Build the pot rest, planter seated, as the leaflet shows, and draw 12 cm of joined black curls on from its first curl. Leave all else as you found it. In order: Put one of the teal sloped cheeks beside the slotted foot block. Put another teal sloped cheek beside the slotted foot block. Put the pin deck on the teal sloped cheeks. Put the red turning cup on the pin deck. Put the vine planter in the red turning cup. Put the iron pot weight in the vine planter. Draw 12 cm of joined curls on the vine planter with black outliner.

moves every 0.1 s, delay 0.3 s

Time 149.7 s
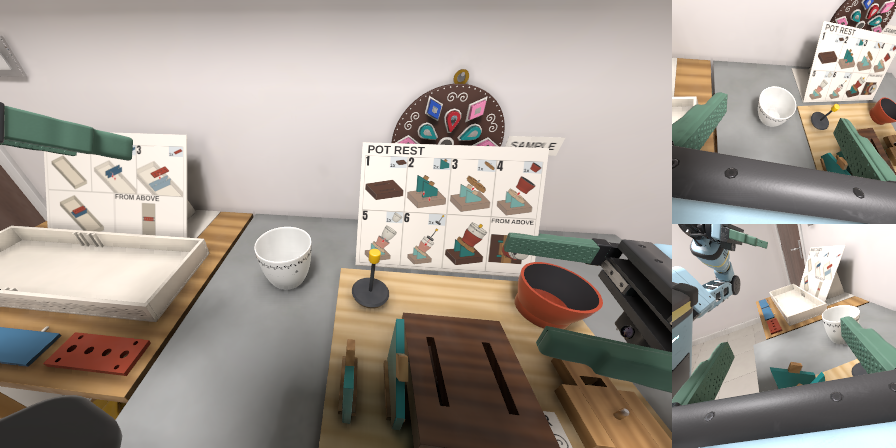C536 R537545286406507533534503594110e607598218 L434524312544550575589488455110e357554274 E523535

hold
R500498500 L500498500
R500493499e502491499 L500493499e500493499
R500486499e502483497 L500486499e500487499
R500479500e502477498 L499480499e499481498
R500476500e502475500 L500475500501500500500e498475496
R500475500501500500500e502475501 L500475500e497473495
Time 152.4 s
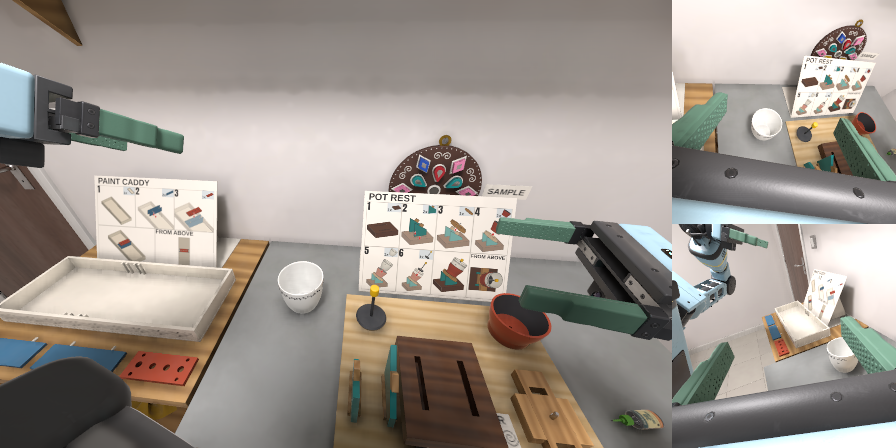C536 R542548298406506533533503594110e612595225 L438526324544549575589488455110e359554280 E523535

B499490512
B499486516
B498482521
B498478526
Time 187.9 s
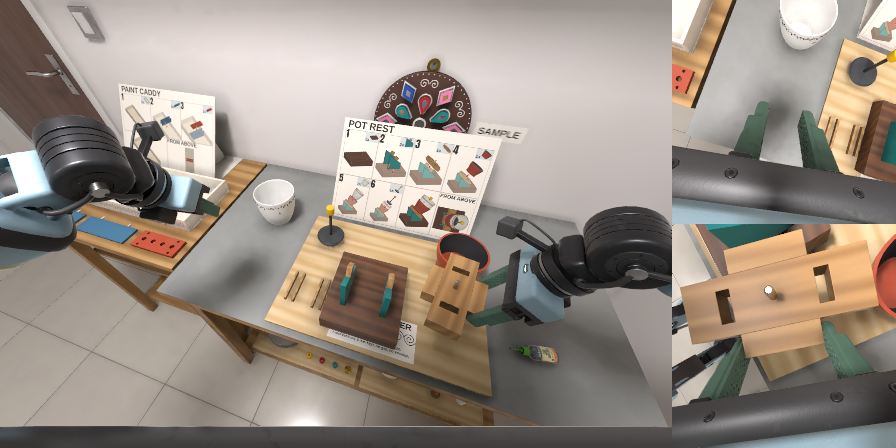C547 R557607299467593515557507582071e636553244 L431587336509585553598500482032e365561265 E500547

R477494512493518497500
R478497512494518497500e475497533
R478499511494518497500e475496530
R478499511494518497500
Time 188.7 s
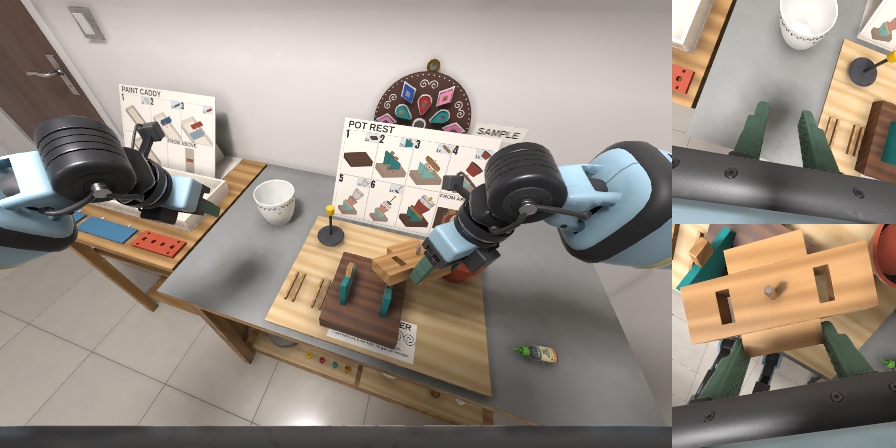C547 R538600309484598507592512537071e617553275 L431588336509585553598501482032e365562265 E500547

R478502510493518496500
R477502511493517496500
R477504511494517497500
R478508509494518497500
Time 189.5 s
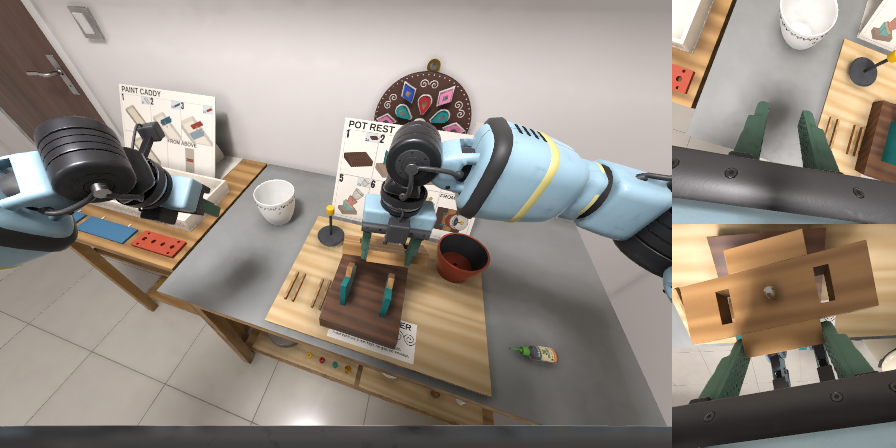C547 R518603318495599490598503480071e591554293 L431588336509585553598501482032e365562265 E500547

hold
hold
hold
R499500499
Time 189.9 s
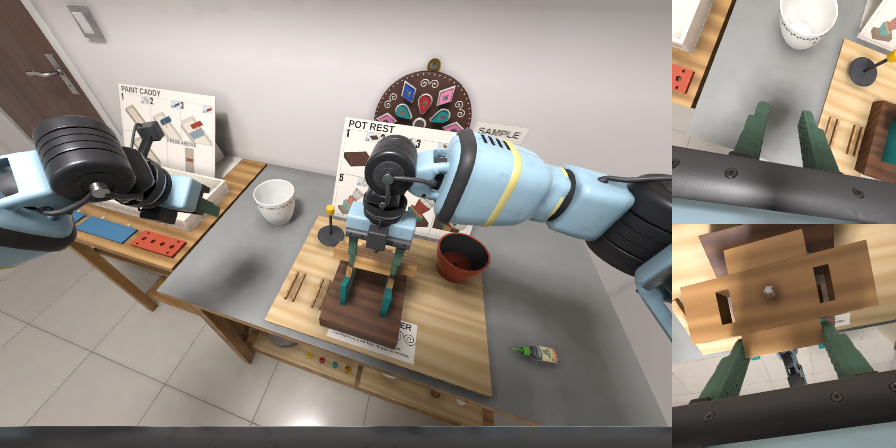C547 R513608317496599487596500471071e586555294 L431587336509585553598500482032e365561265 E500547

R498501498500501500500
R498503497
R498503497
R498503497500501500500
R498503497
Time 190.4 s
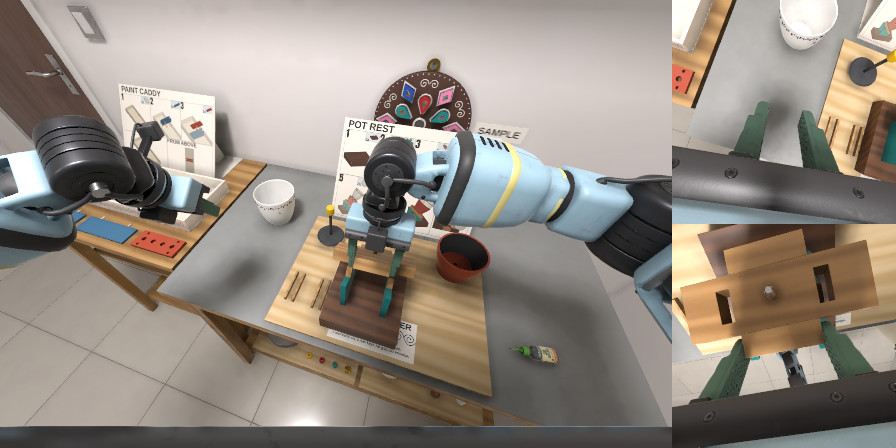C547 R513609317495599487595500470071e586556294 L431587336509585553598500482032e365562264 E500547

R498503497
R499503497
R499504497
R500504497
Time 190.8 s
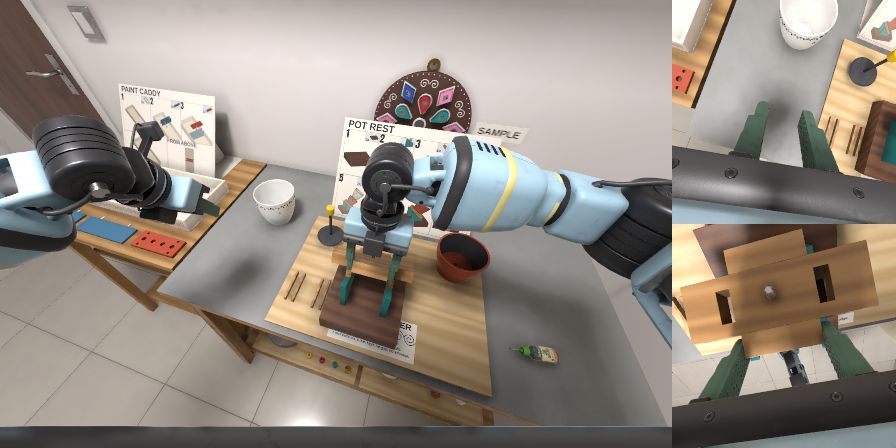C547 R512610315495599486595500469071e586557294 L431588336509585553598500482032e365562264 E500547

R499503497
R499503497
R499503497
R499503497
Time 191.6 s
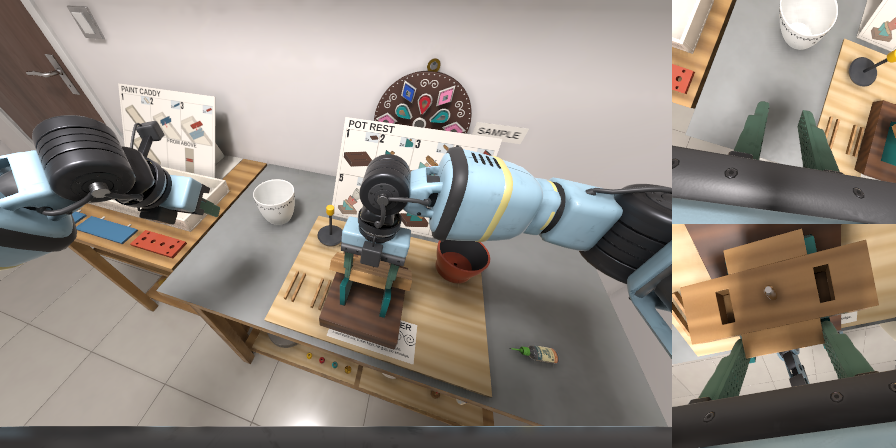C547 R511614313495599487595500469071e586559294 L431588336509585553598500482032e365561264 E500547

R499503497
hold
hold
R500499500500500500500
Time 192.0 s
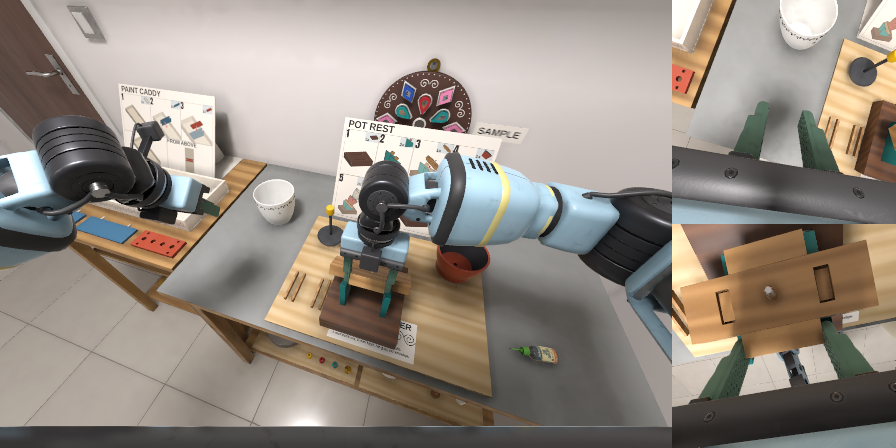C547 R511616312495599487595500469071e586560294 L431588336509585553598500482032e365562264 E500547

hold
hold
hold
R500500500500500500521
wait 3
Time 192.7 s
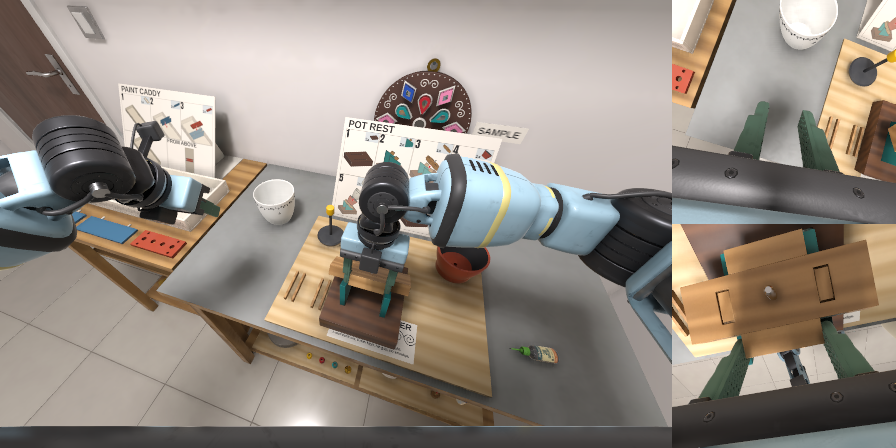C547 R511616312495599487595501469071e586560294 L431588336509585552598500482032e365562264 E500547

hold
hold
R501488501
R502475503500500499460
R505466506501500500460
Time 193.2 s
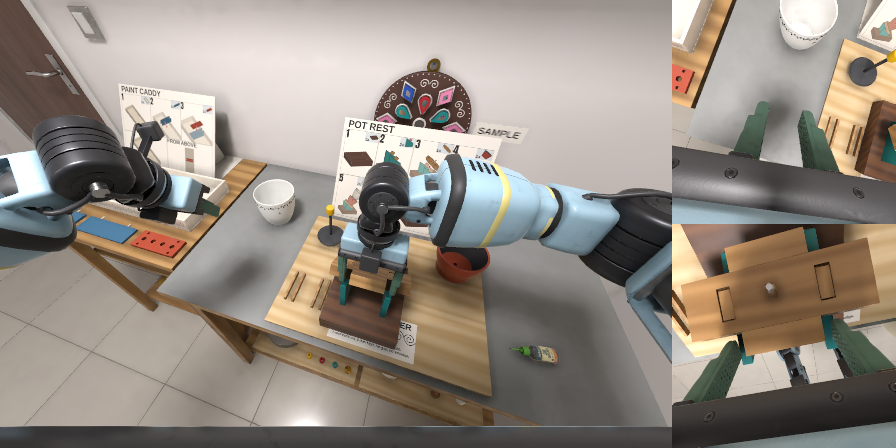C547 R511616312495599487595501469092e586560294 L431588336509585553598500482032e365562265 E500547

R511465507503499500460
R528480508508498500461
R544496510513498500500
R552506509516498500500
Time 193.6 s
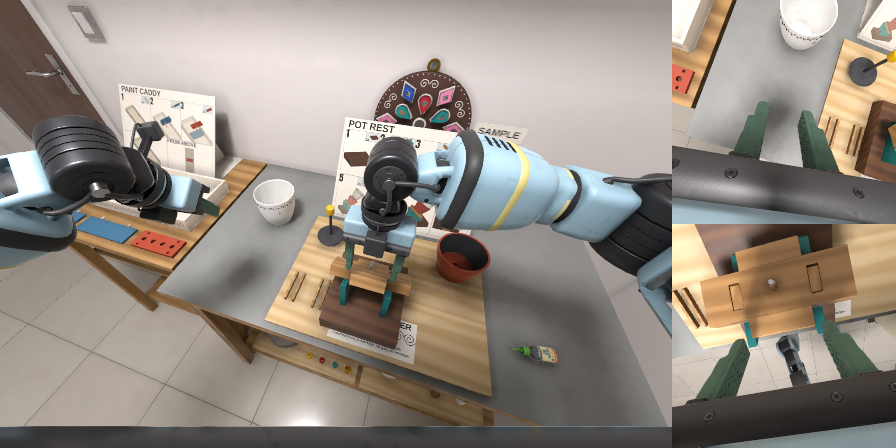C547 R514603314495599489595501469061e588553294 L431588336509585553598500482032e365562265 E500547

R554510509517497500500
R553511509517496500500
R552511509516497500500e544502459
R553511509516497500500e544500453
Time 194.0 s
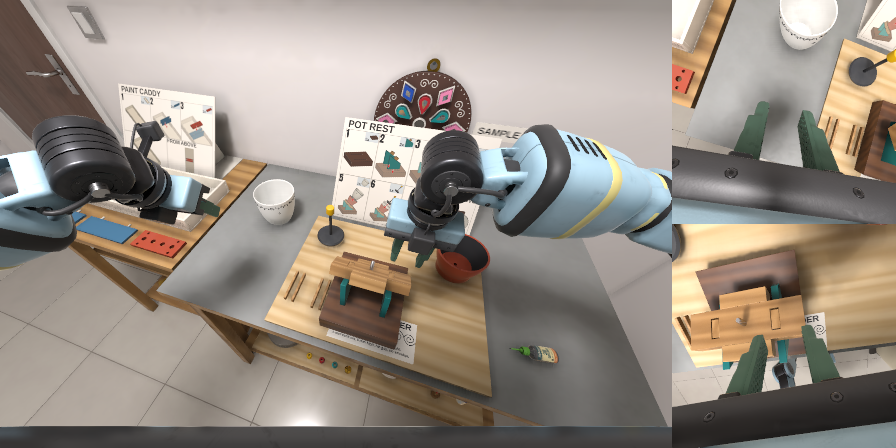C547 R532603317495599509596507473036e603552286 L431588336509585553598500482032e365562264 E500547

R553510509517497501500
R553510508517497500500
R552510508517497500500
R551510509517497500500
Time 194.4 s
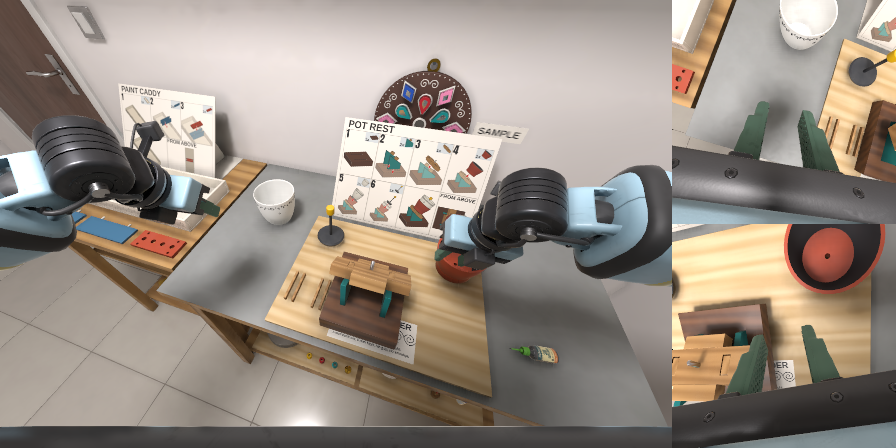C547 R559608322494593537597514481036e628554262 L431588336509585552598500482032e365562264 E500547

R549510509516497500500
R539512511512498500500
R526515514508499500500
R511517515505499500500
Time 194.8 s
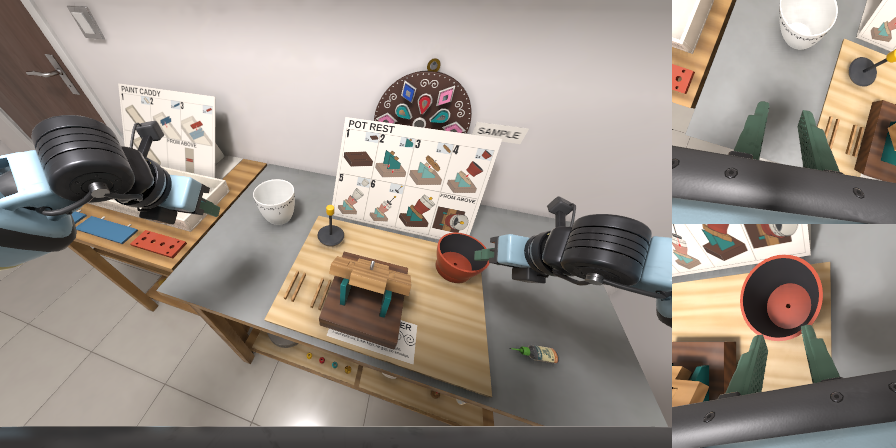C547 R579612325492582557598517489036e636554244 L431587336509585553598500482032e365561265 E500547

R502516513
R499510508
hold
hold
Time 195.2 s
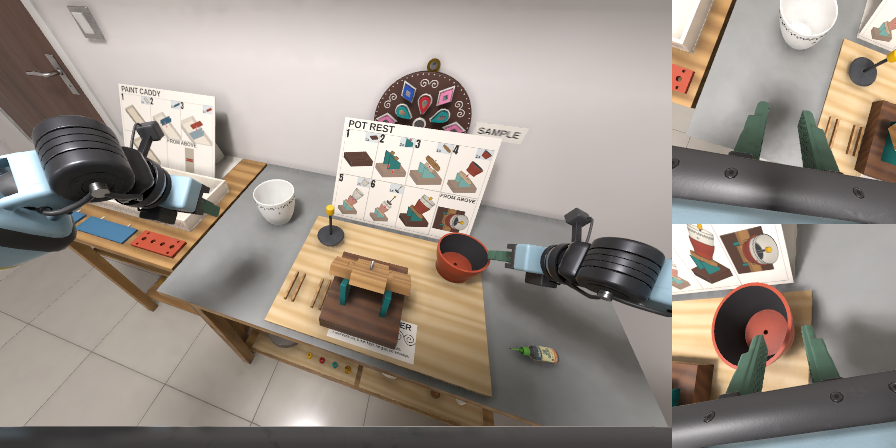C547 R588619331491575565598518493036e638555236 L431587336509585553598500482032e365561264 E500547

hold
R501507505
R501515511500500501500e496503512
R499520515
R498519517
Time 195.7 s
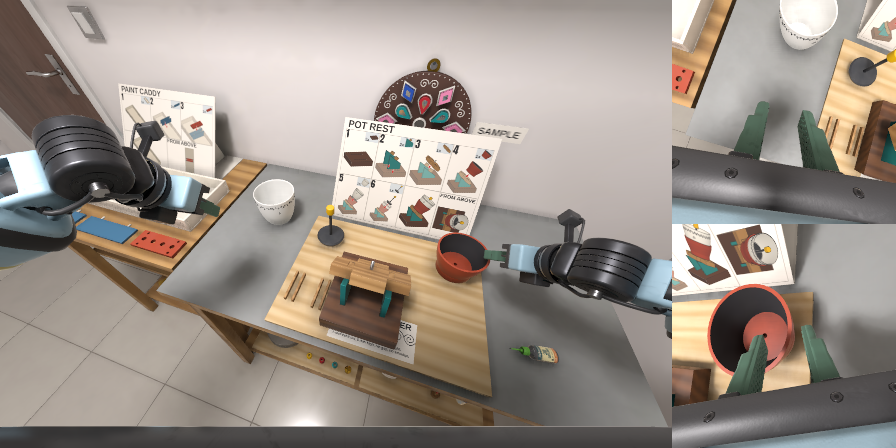C547 R588620333491575565598518493036e638556239 L431587336509585553598500482032e365562265 E500547

R498517514
R499513512
R499510510
R499509507
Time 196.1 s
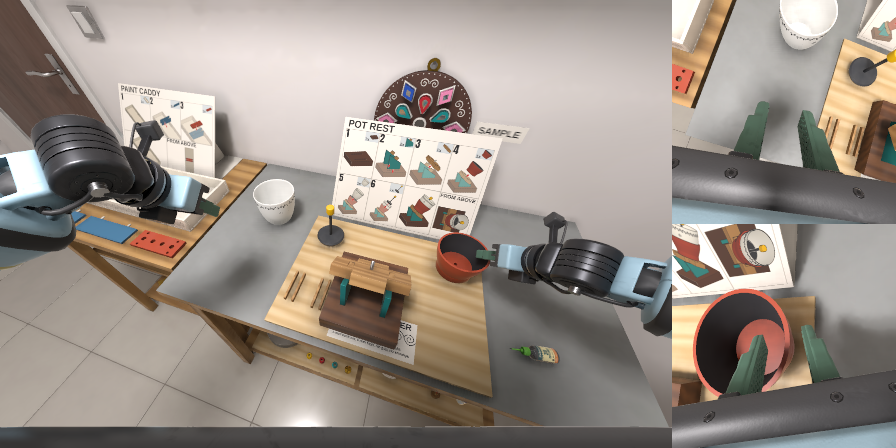C547 R588629339490575565598519493036e635560246 L431587336509585553598500482032e365561264 E500547

R499505504
hold
hold
R500500500500500500464
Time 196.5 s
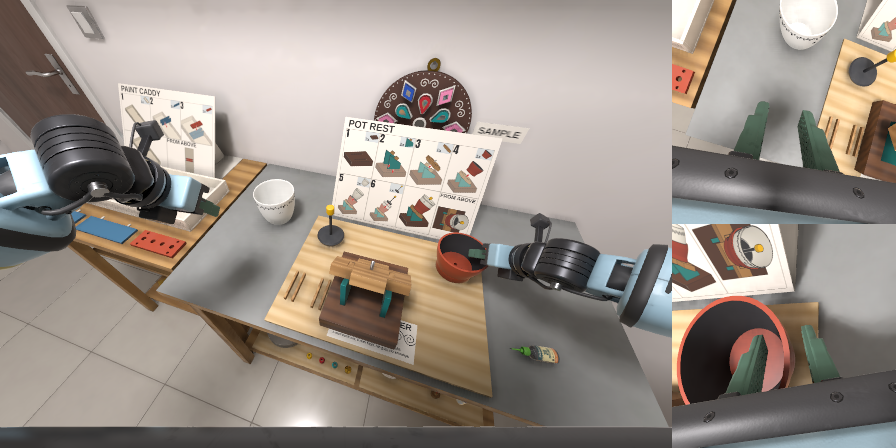C547 R588633343491575565598519493036e633562249 L431587336509585553598500482032e365561264 E500547

hold
hold
hold
hold
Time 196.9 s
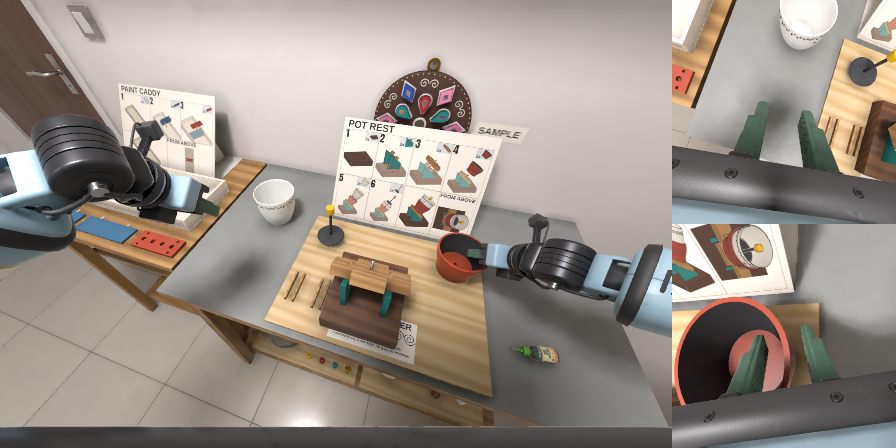C547 R588633344491575565598519492028e633562249 L431587336509585553598500482032e365561264 E500547

hold
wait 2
R500487500
R499474500
R494467499498501500500
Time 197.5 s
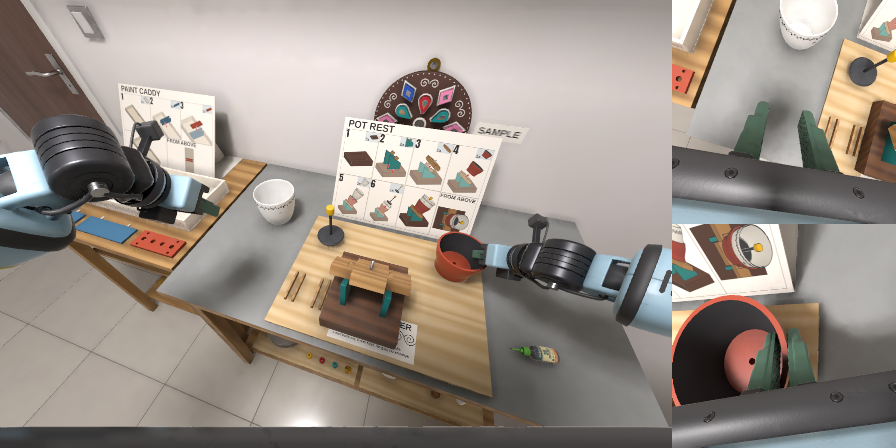C547 R588633343491575565598518492010e633562250 L431587336509585553598500482032e365561264 E500547

R485466497495502501500
R471470496491504502500e493489518
R458477495487505503500
R452480494485506503500
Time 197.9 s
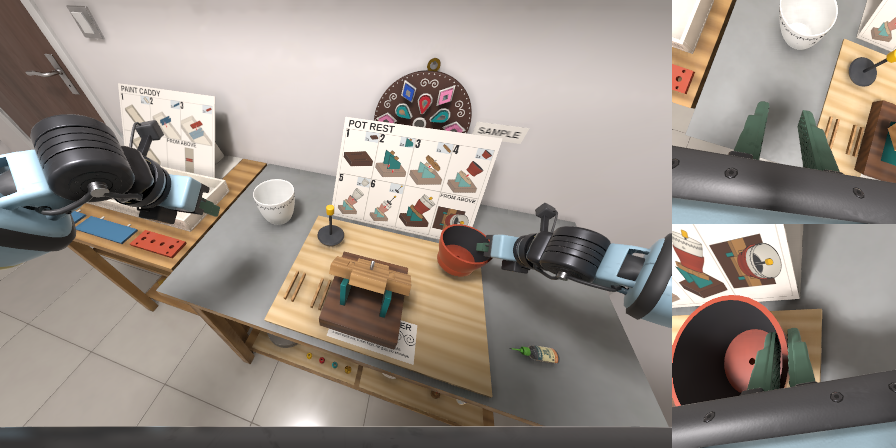C547 R586624343491576564598518492010e634559249 L431587336509585553598500482032e365561265 E500547

R451481493484506503500
R451480493485506503500
R451480493485506503500e468490539
R451481493485506503500e466488537
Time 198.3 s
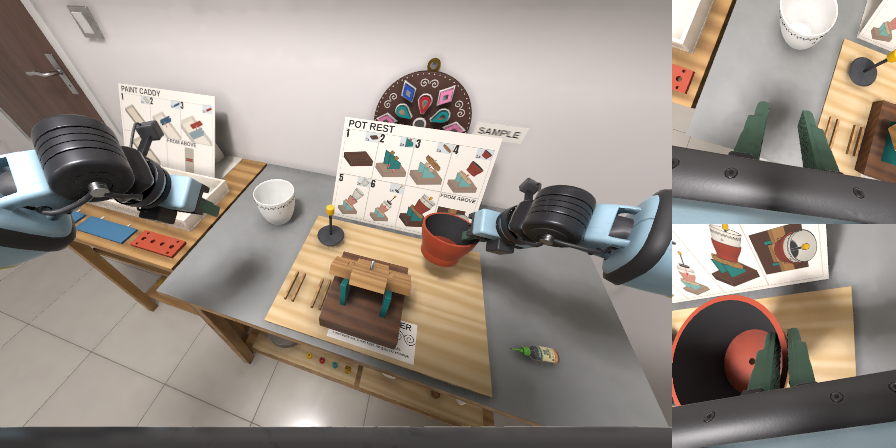C547 R567612340492587548596520480010e626555264 L431587336509585552598501482032e365561264 E500547

R452482493485506503500
R456485492486505503500
R463488492489504502500
R475500490493503502500
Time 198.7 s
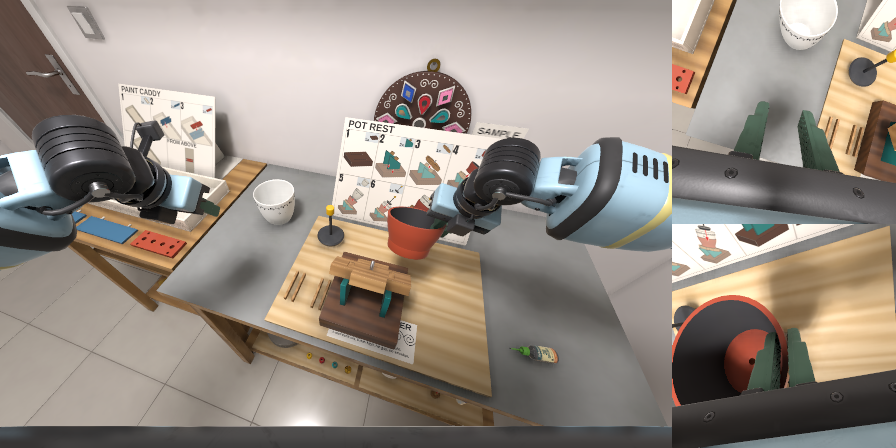C547 R548605338492595530593518469009e615552277 L431587336509585553598501482032e365561265 E500547

R488508490
R496508493
hold
hold
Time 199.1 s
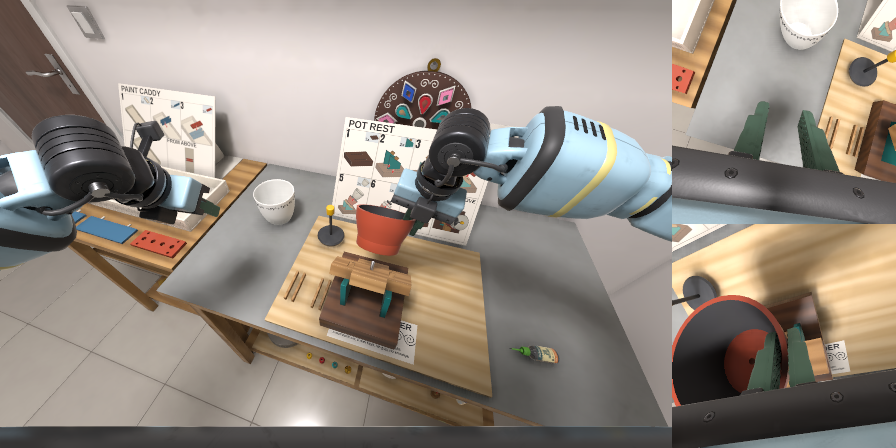C547 R532601334490599514590515460009e603550286 L431587336509585552598500482032e365561264 E500547

hold
R500500500
R500502498499499499500
R500504497
R499504496500499499500
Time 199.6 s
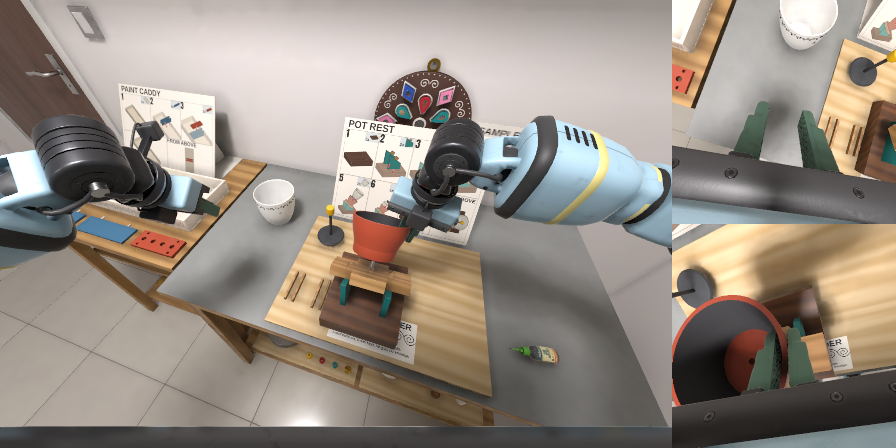C547 R531603332490599513590515460009e603551286 L431587336509585553598500482032e365561264 E500547

R499503496500499499500
R499503497500499499500
R499504497
R499504497
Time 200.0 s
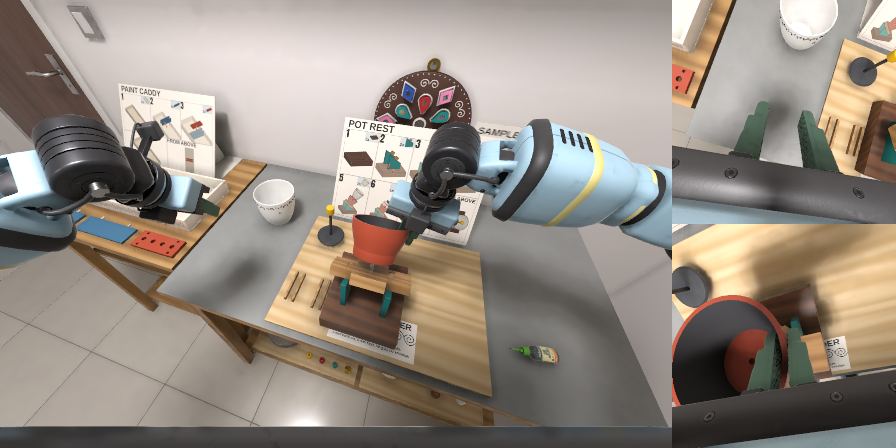C547 R531604331491599513591513461009e603552286 L431587336509585553598500482032e365561264 E500547

R499504497
R499504497
R499504497
R499503497
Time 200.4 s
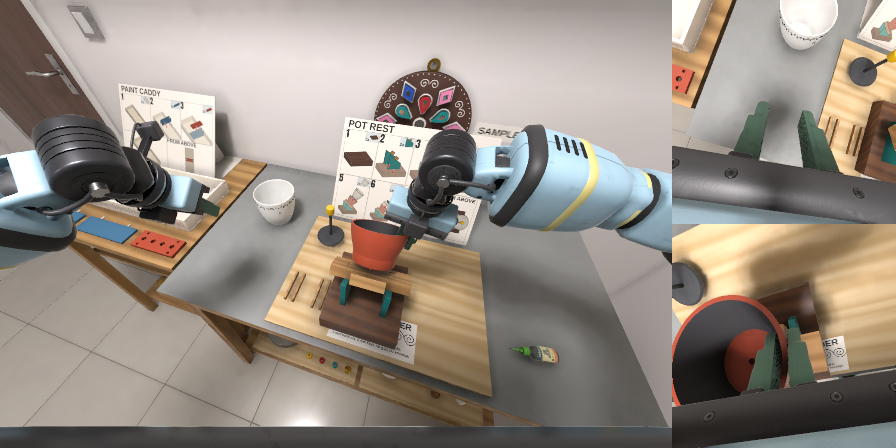C547 R530606330492599513591512461009e602553286 L431587336509585553598500482032e365561264 E500547

R499504497
R499504497
R499504497
R499503497
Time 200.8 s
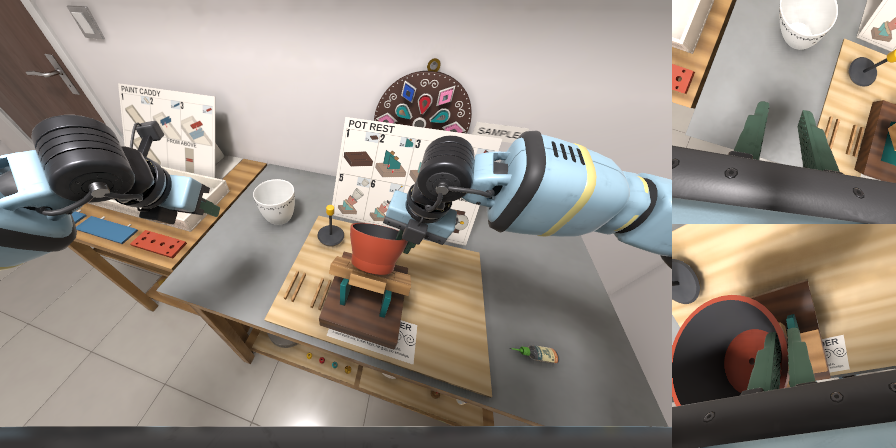C547 R530608328492599512591512461009e603554286 L431587336509585553598500482032e365561264 E500547

R499503497
hold
hold
R500499500500500500500
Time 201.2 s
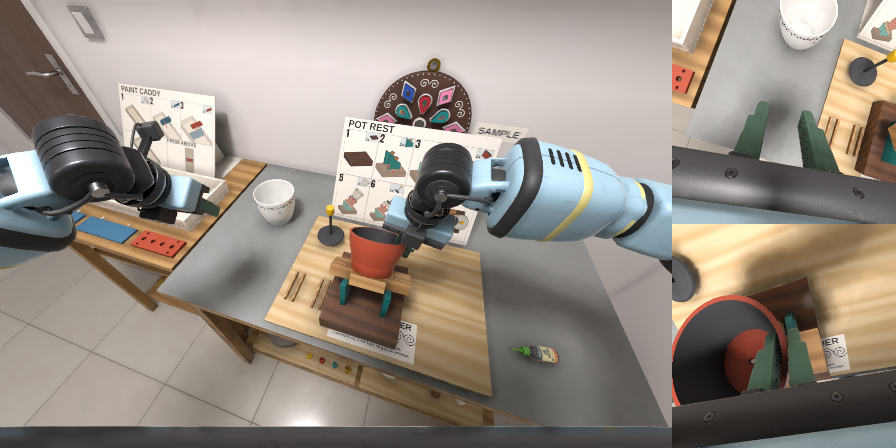C547 R530610327492599513591512461009e603555286 L431587336509585553598500482032e365561264 E500547

hold
hold
hold
R500500500500500500526
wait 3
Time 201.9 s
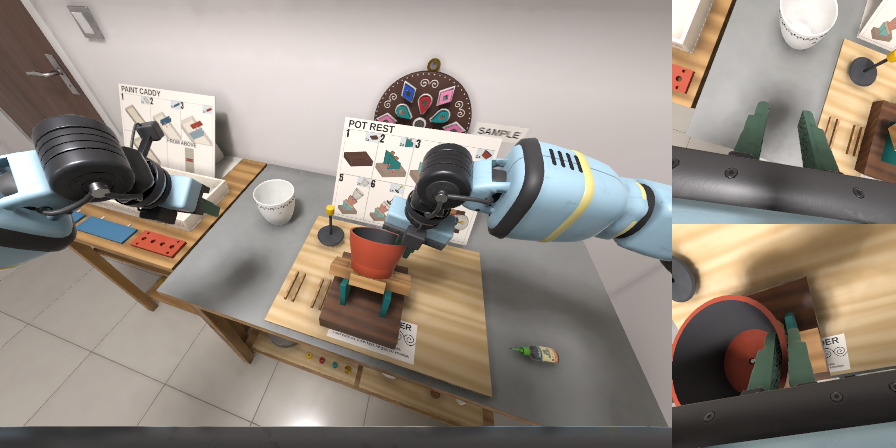C547 R530610327492599513591512461009e603555286 L431587336509585553598500482032e365561264 E500547

hold
hold
hold
hold
R501488498 L504506510502493500503
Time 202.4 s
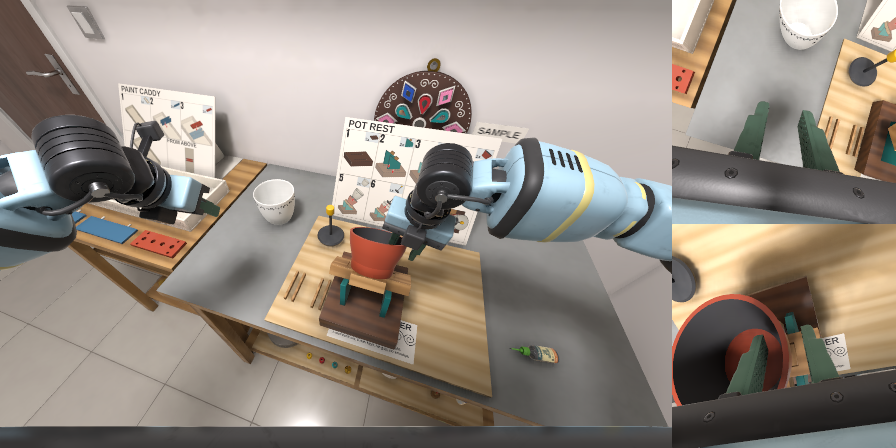C547 R530610327492599513591512461035e603555286 L431587336509585553598500482032e365561265 E500547

R502475496 L508512520504486499500
R503466496 L510516524504483499500
R506462496 L510516525505482500500
R516462500503499498500 L510515526505482500500
R527466503506498496500 L510516526505482500500
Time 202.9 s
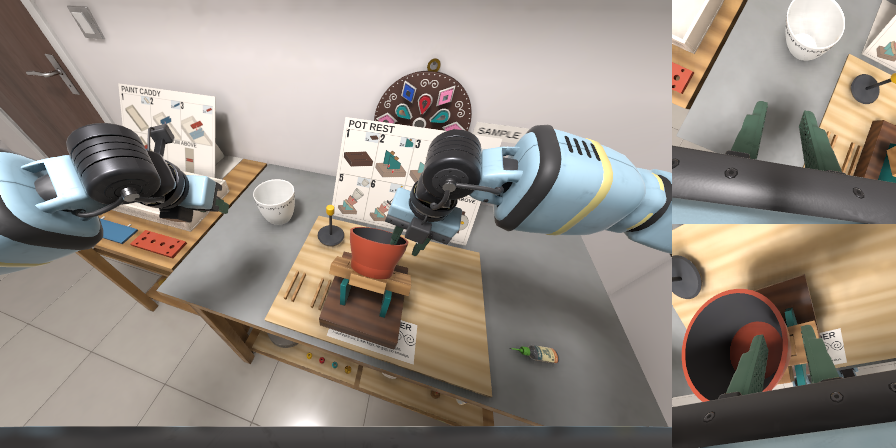C547 R530600326492599513591513461035e604551285 L433592343501582557600500499035e371565271 E500547

R539474507509498494500 L510516525505482500500
R549481511512497492500e527488476 L510516524506482500500
R553483513513497491500e528490473 L510515524506483500500
R553483513513497491500e527494471 L510515524505483500500e531502518
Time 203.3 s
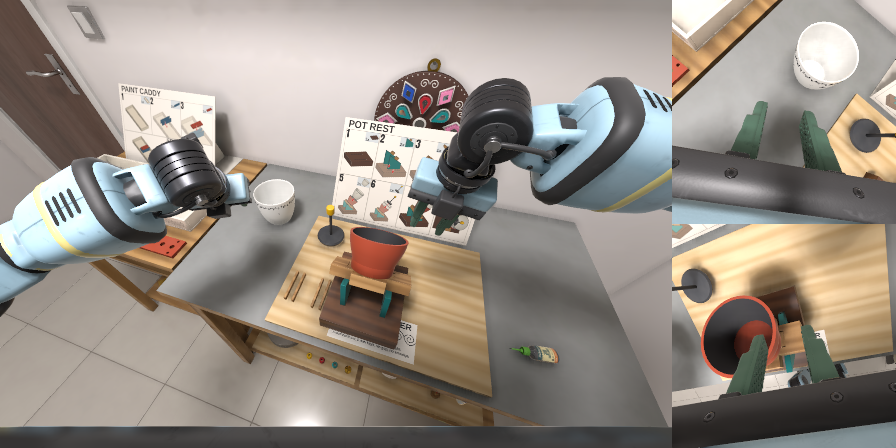C547 R539587326496598519592511464035e609545282 L437598353486579560597499523035e380570278 E500547

R552483512513496491500e526497470 L509517525505482500500e531493520
R549483511512497492500 L508516525505482500500e531489519
R540487509510498493500 L504519523504486500500e528489515
R529489507508498495500 L500518522503490500500e522488511
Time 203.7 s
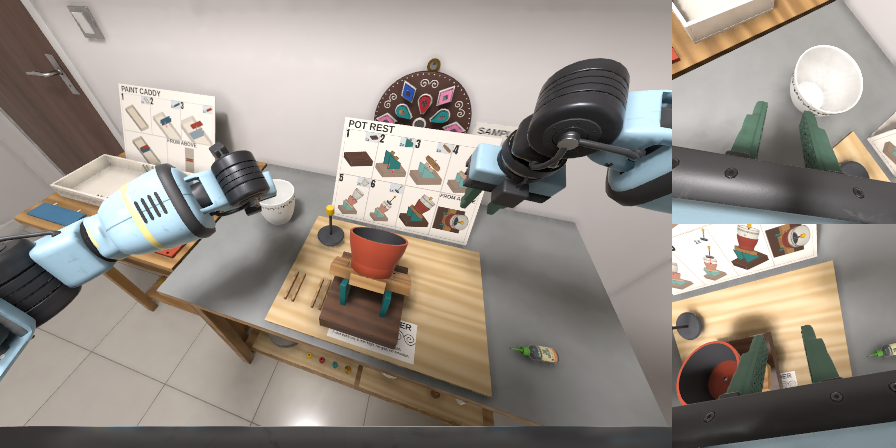C547 R563579332507592538595505470035e621541271 L442605364470574560587496548035e394574286 E500547

R515495504504499497500 L494517518502494499500e513491507
L492515513e505498503
L494508507
L499503501500501500500
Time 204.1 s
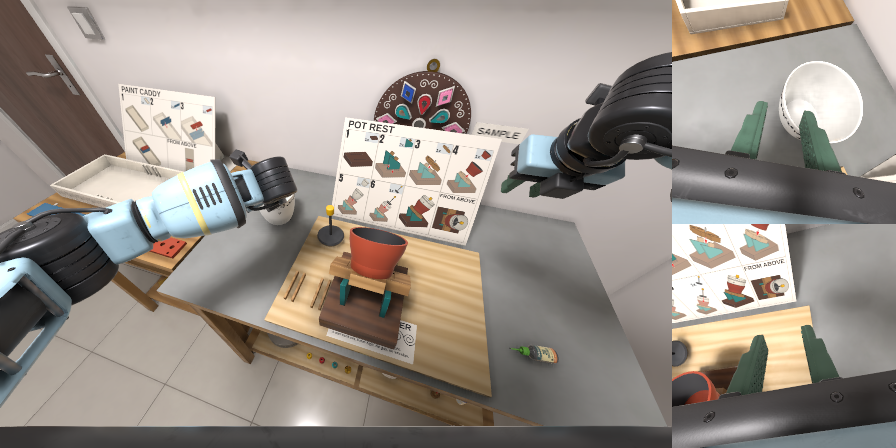C547 R578574335513585551596501474035e629540259 L443613374458570557576493564035e406569293 E500547

L500500500
hold
R500500500 L499501501
L497506505
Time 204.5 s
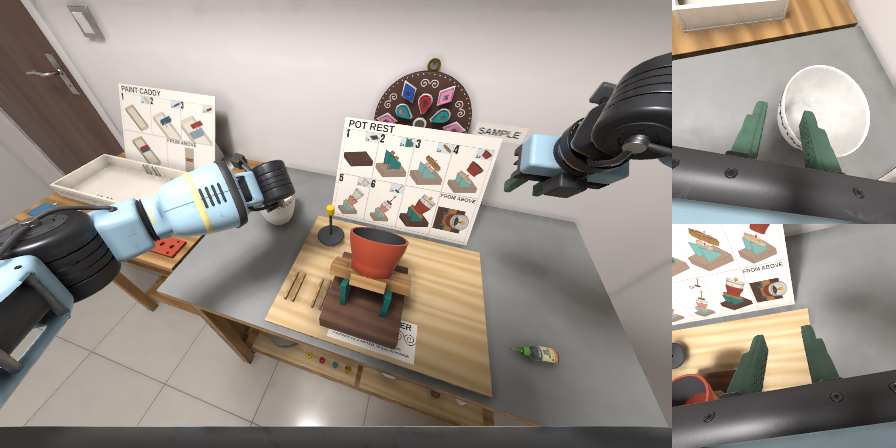C547 R579573335514585551596500473035e629541259 L441616377458570558576492565035e408568293 E500547

L494512510
L492516514
L491517515
L492515512
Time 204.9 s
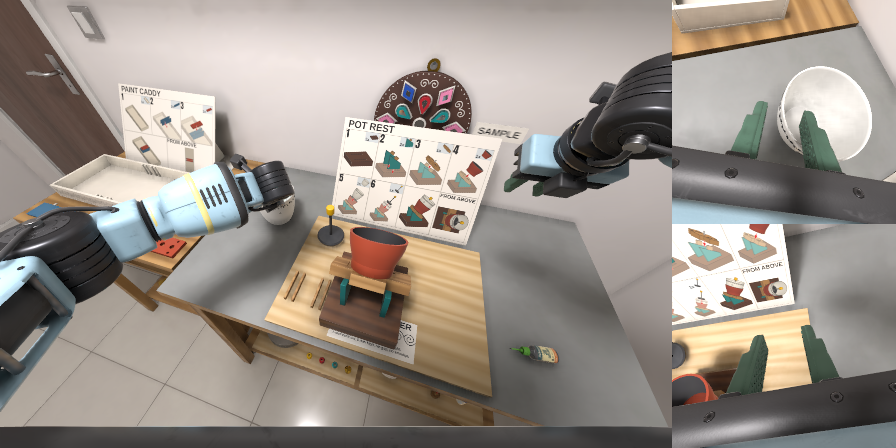C547 R579573335514585551596500473035e629541259 L439619379458570558576492565035e409569294 E500547

L494511509
L494509508
L495508506
L498505503
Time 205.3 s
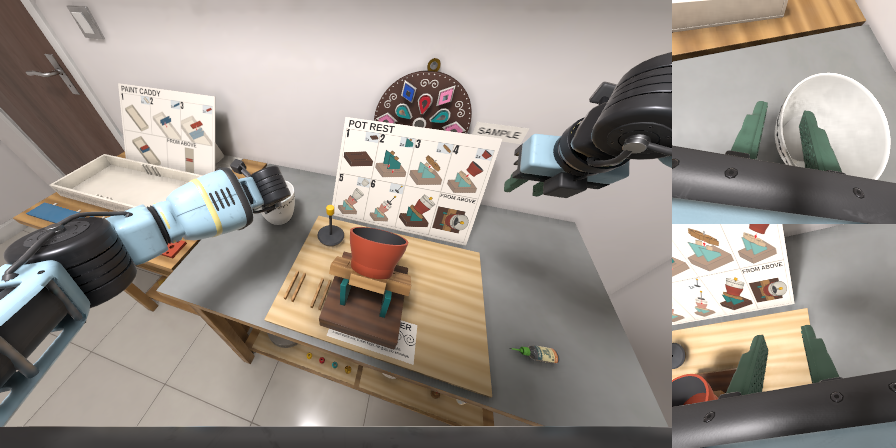C547 R579573335514585551596500473035e629541259 L436625384458570557576492565035e412572294 E500547

L500501501
hold
L500499500500500500466
hold
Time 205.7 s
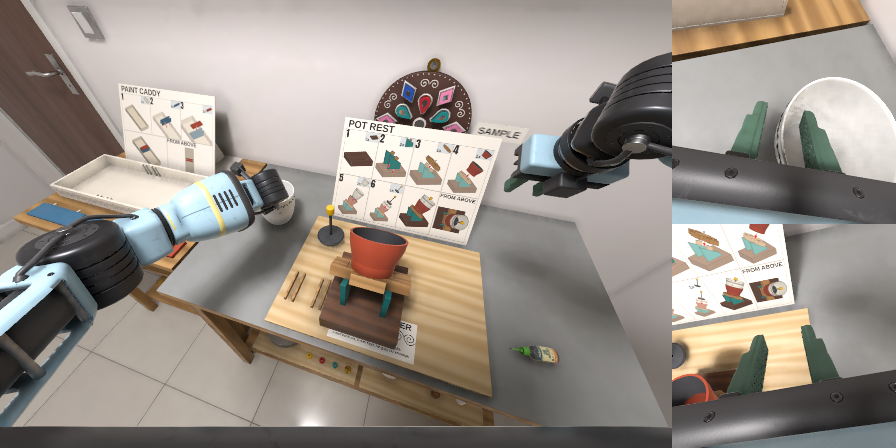C547 R579573335514585551596500473035e629541259 L434628386458570558576492565035e413572294 E500547

hold
hold
hold
hold
hold
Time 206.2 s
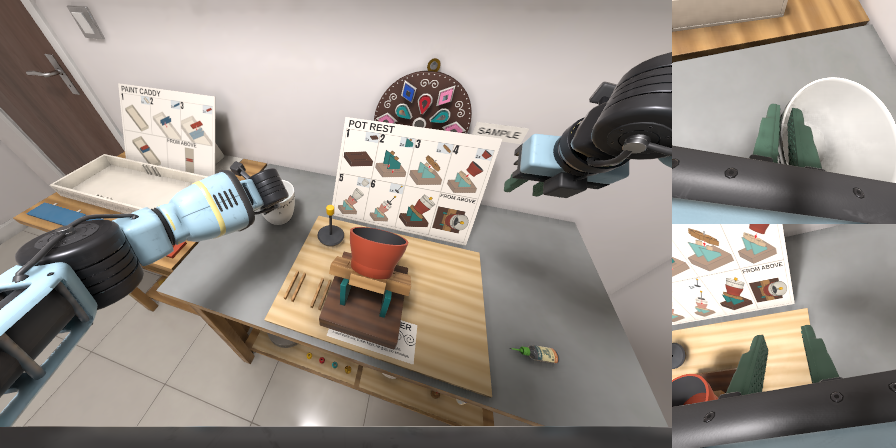C547 R579573335514585551596500473035e629541259 L434628386458570557576492565008e413572294 E500547

hold
L500487501
L501474500
L505464498499502499500
L511462496497505499500
L523461494495510498500
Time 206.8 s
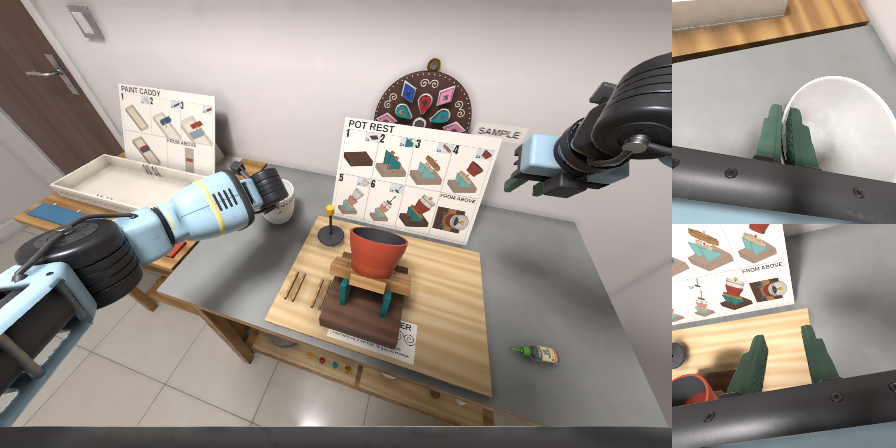C547 R579573335514585551596500473035e629541259 L434626386458570558576492565007e413571294 E500547

L533464491493514498500
L536464490492516498500
L537465489492517497500
L537466489492517497500
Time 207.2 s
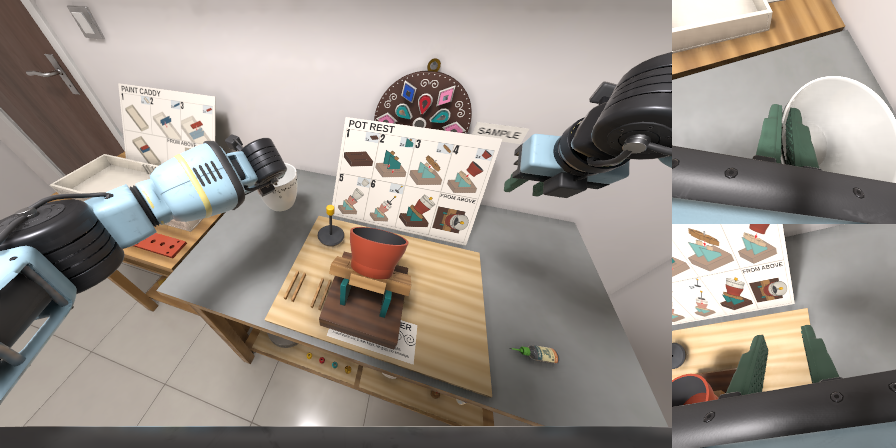C547 R579573335514585551596500473035e629541259 L440609385465574558581493558007e409564295 E500547

L537467488491516497500
L537470488491516497500
L537474489492517497500
L536480488492517497500
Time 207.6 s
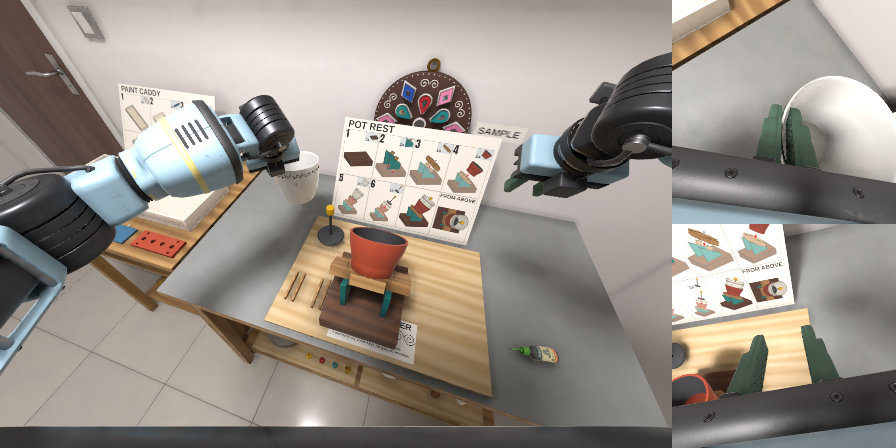C547 R579573335514585551596500473035e629541259 L456594380482582555593496536007e411556297 E500547

L536484488492516497500
L536490488492516498500
L537494488492516497500
L536498487492516497500
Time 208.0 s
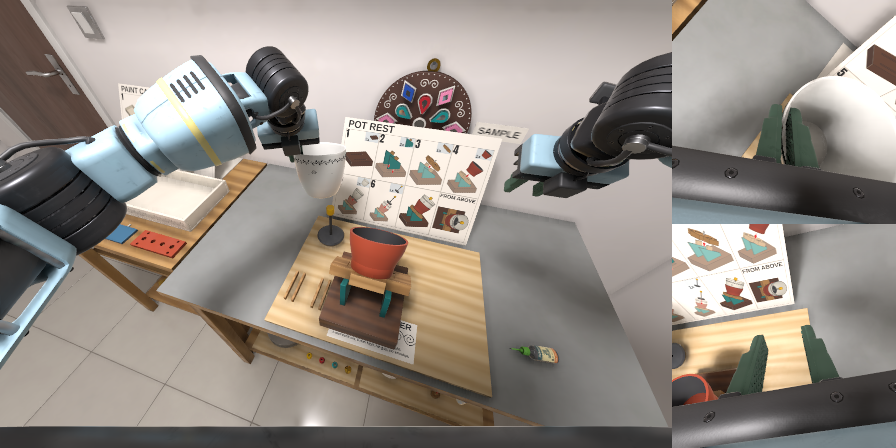C547 R579573335514585551596500473035e629541259 L473582374499589546599495512007e418549299 E500547

L536501487492516497500
L536503487492517497500
L535504487492517497500
L535504486492516497500
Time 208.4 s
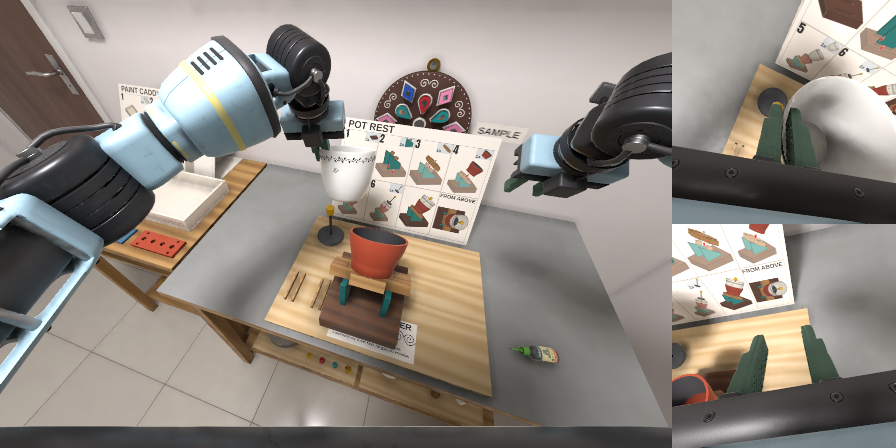C547 R579573335514585551596500473035e629541259 L489579369513594533599491488007e428547300 E500547

L533504486492515498500
L524507487494512498500
L514509489497507498500
L505506494499503499500
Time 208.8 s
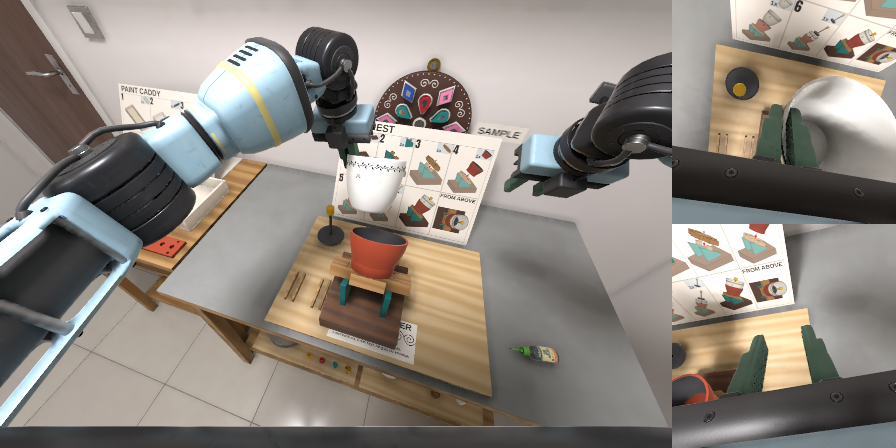C547 R579573335514585551596500473035e629541259 L505581363523596516592484464007e441546299 E500547

L501502499499501500500
L500500500
hold
L499501499
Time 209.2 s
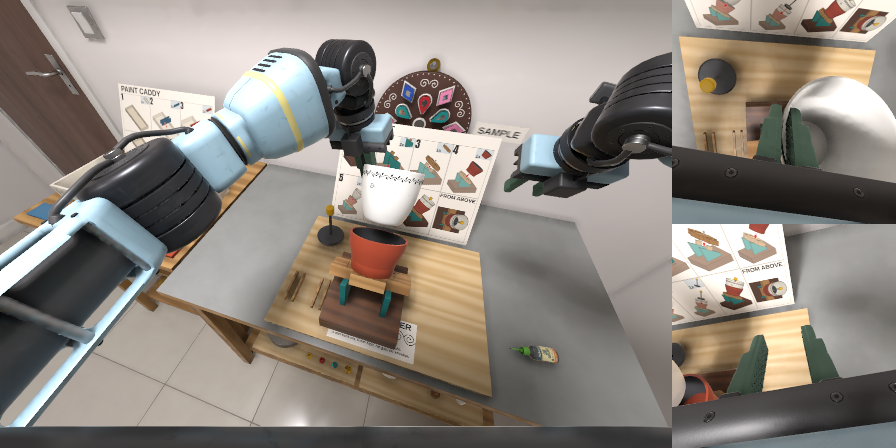C547 R579573335514585551596500473035e629541259 L512584358527596507586480454007e447547298 E500547

L497506493
L496512487500499499500
L495516484
L495519483500500499500
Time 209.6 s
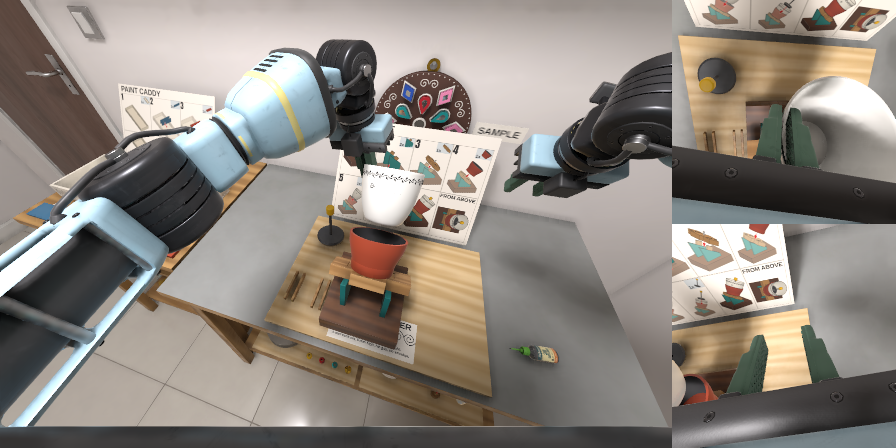C547 R579573335514585551596500473035e629541259 L512585358526596507586480454007e446548299 E500547

L495520484
L495520485
L496519487
L497516489
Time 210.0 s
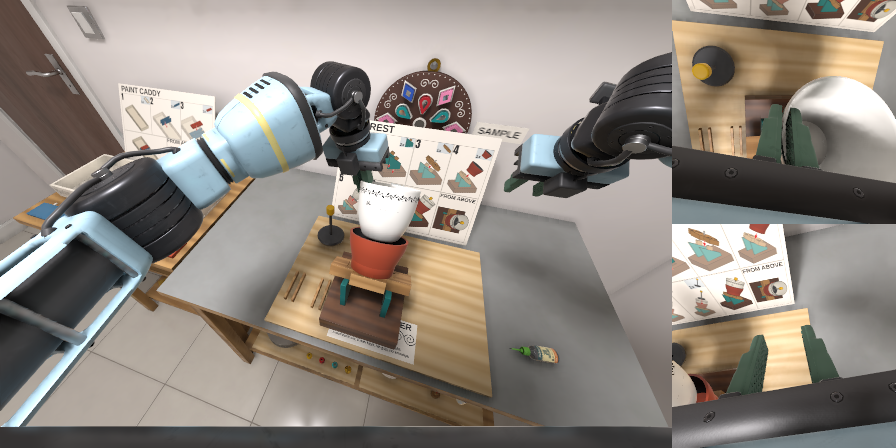C547 R579573335514585551596500473035e629541259 L510592351527596508586479454007e436556299 E500547

L498508494
hold
hold
L500500499
